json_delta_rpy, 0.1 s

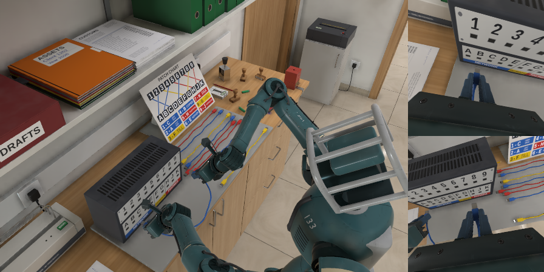R 495 -153 219, 62 -24 -75, -37 -93 0, 14. L 626 28 118, 62 -21 -75, -33 -94 -1, 14. Base. Camera 276 669 1150, 17 -73 -66, -97 -22 0

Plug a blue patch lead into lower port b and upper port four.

{"right": {"position": {"x": 0.2, "y": 0.1, "z": -2.3}, "grip": 0.00}, "left": {"position": {"x": 6.4, "y": -2.7, "z": -10.2}, "rotation": {"roll": 0.2, "pitch": 0.3, "yaw": -0.2}, "grip": 0.00}}
